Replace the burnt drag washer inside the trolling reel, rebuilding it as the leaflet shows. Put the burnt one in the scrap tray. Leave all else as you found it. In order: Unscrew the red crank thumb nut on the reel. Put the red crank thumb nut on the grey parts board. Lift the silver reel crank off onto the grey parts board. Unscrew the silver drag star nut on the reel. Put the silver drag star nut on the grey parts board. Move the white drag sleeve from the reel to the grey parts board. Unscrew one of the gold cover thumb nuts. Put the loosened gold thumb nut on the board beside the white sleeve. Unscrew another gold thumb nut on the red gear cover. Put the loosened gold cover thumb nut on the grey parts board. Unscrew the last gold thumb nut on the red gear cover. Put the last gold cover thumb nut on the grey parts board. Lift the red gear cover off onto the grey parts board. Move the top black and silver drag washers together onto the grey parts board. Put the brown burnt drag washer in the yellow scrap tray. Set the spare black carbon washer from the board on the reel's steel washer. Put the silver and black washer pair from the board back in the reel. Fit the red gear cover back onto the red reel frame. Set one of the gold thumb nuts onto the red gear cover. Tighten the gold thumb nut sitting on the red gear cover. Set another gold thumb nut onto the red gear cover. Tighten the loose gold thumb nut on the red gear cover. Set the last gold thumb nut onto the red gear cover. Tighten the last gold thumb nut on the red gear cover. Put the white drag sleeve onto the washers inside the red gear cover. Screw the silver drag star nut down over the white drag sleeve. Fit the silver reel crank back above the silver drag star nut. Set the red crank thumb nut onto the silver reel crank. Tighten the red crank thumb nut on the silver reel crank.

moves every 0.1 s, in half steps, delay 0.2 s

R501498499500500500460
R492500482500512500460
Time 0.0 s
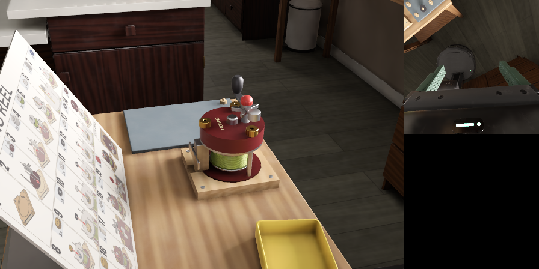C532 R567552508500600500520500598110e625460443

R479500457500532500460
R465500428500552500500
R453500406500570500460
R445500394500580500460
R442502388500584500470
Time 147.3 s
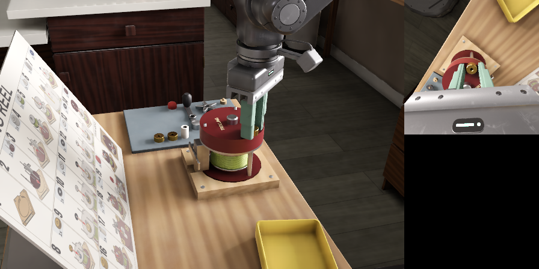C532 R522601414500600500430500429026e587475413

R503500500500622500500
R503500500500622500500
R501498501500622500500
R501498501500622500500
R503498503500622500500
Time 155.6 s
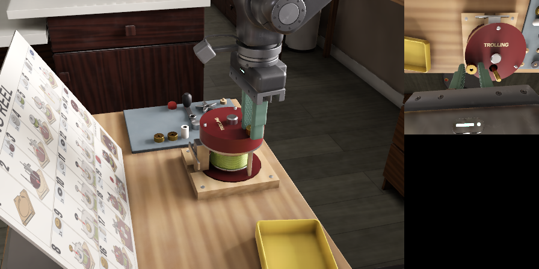C532 R522600414500600500489500599026e587475413

R501498501500620500500
R503498500501620501500
R503498500501622501500
R503498500499622501500
R503498503499622501500
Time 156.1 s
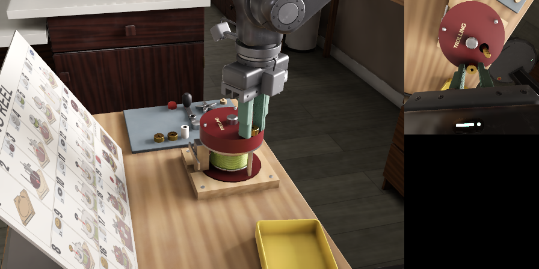C532 R522600414500600500585500553026e587475413

R503498503500622500500
R501498501500622500500
R503500500500622500500
R503500500500620500500
R503498500500594500500
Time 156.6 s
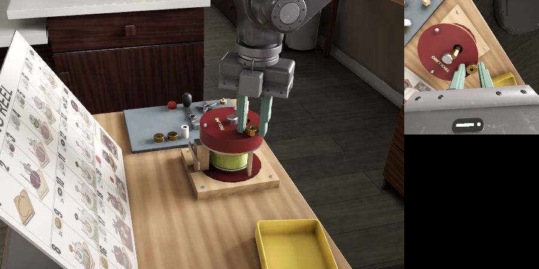C532 R522600414500600500590500456026e587475413

R501498501500548500500
hold
hold
hold
R503498500500500500474
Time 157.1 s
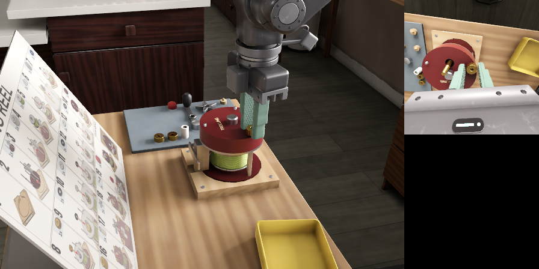C532 R522600414500600500544500410026e587475413

hold
hold
hold
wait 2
R501498501500472503500
R501498501499424501500
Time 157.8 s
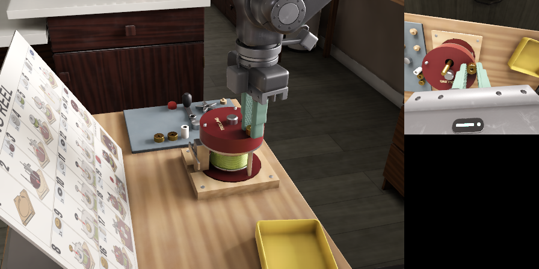C532 R522600414501600500544500410018e587475413

R501498501500392500500
R501498501500380500500
R501498501500378500500
R501498501500378500500
R501498501500378500500
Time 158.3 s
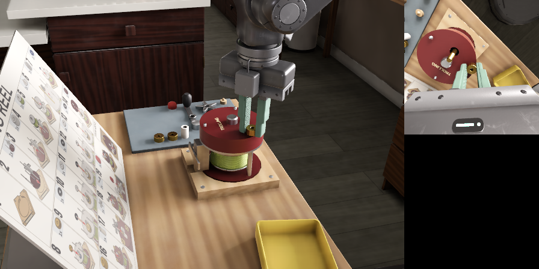C532 R522600414500600500595500470018e587475413

R501498501500378500500
R501498501500378500500
R501498501500380500500
R501498501500380500500
R501498501500378500500
